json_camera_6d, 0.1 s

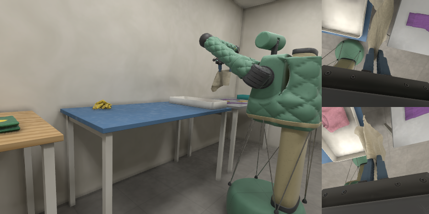R 644 -395 1966, 5 100 5, 72 -7 69, 8. L 726 -379 1880, -13 96 23, 72 -7 69, 9. Base. Camera 1040, 4 -99 -14
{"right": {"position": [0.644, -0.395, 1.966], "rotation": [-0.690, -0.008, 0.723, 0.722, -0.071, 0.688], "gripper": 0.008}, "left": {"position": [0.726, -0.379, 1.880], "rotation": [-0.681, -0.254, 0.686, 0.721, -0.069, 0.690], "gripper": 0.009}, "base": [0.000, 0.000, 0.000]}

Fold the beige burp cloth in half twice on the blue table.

{"right": {"position": [0.631, -0.414, 1.952], "rotation": [-0.691, -0.008, 0.723, 0.722, -0.073, 0.688], "gripper": 0.006}, "left": {"position": [0.714, -0.398, 1.867], "rotation": [-0.682, -0.253, 0.686, 0.720, -0.068, 0.691], "gripper": 0.006}, "base": [0.000, 0.000, 0.000]}
